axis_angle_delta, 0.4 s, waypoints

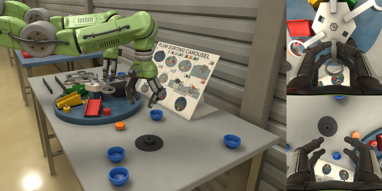R 560 -379 154, 0 0 -100, -53 85 0, 51, tips 19 -33 147, 18 34 147, -18 34 146, -18 -34 147. L 587 -32 145, -10 6 -99, 54 84 -1, 9, tips 18 11 146, 18 -14 146, -18 -13 146, -18 13 145. Base. Camera 159 -1019 489, 49 78 -39, 85 -53 0

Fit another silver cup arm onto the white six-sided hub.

right position: 0.0 0.0 0.0; rotation: -0.10 0.03 0.99 0.5; gripper: 5.1; index: 0.0 0.0 0.0; middle: 0.0 0.0 0.0; ring: 0.0 0.0 0.0
left position: 0.0 0.1 -1.7; rotation: -0.38 -0.92 -0.06 0.1; gripper: 0.0; thumb: 0.0 -2.2 -1.2; index: 0.0 3.3 -1.9; middle: 0.0 3.1 -1.8; ring: 0.0 -2.9 -1.6
base: 0.0 0.0 0.0
